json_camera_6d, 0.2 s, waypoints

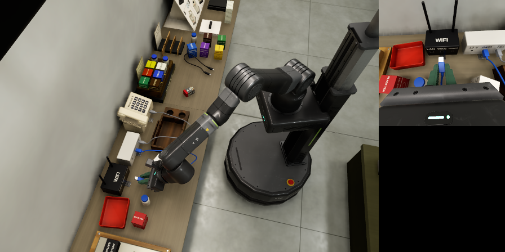R -188 215 1231, -71 25 65, 17 -84 51, 14. Base. Camera 1253, 0 -53 -85
{"arm": {"position": [-0.188, 0.215, 1.231], "rotation": [-0.679, -0.477, -0.558, 0.172, -0.843, 0.510], "gripper": 0.014}, "base": [0.000, 0.000, 0.000]}

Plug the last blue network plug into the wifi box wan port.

{"arm": {"position": [-0.198, 0.225, 1.252], "rotation": [-0.667, -0.508, -0.545, 0.217, -0.832, 0.510], "gripper": 0.005}, "base": [0.000, 0.000, 0.000]}
